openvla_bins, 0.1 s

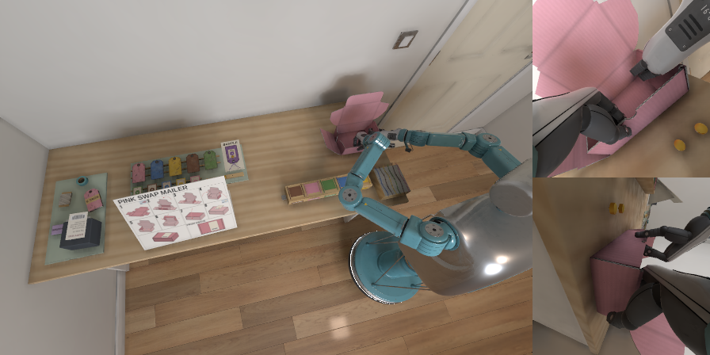R 596 -254 1342, -19 -48 86, -98 15 -13, 35, tips 15 25 125, 21 79 125, 4 71 125. L 482 -157 1291, 0 47 88, 20 86 -46, 0, tips 15 -39 124, 20 -51 125, 4 -52 125. Base. Camera 1151, 2 -41 -91

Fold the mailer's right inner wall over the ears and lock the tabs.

129 129 129 128 128 128 85 128 129 128 127 128 128 129 128 129 128 128 128 128 128 128 0 128 128 128 128 128 128 128 128 128 128 128 128
